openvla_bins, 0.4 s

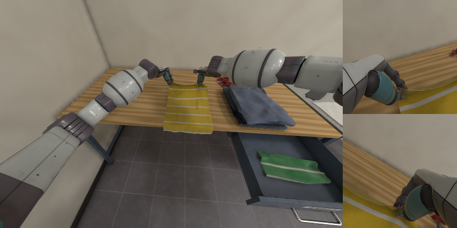R 204 -225 827, -5 51 86, 8 -85 51, 0, tips 18 48 154, 30 60 154, 6 64 154. L -9 -233 843, 39 51 77, -8 85 -52, 0, tips 21 -54 153, 35 -65 155, 5 -59 154. Base. Head 5 45. Camera 1328, 0 -71 -71

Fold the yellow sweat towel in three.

128 123 127 134 126 128 0 128 128 128 128 128 128 128 128 128 128 123 127 134 129 127 0 128 128 128 128 128 128 128 128 128 128 128 128 128 128
